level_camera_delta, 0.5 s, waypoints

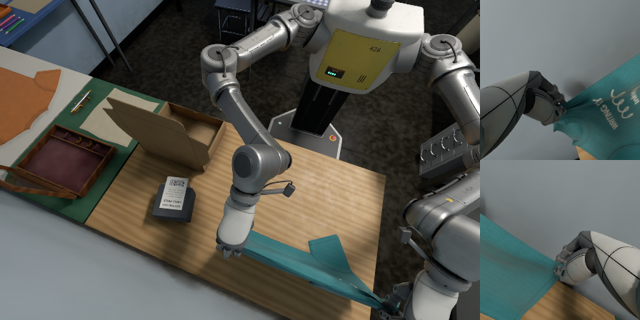R -2 587 48, -6 99 -14, -37 -15 -92, 0, tips 19 50 131, 25 63 135, 6 60 134, -11 56 131. L 345 590 -92, -5 99 -14, 36 15 92, 0, tips 18 -49 132, 26 -63 136, 7 -61 135, -11 -55 132. Base. Camera 812, 1 90 43, 100 -1 0

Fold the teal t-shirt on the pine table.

R493455481496500502500t505534478i496473487m500489494r500500500 L493455481496500501500t505464478i495528487m499513493r500500500 B500500500
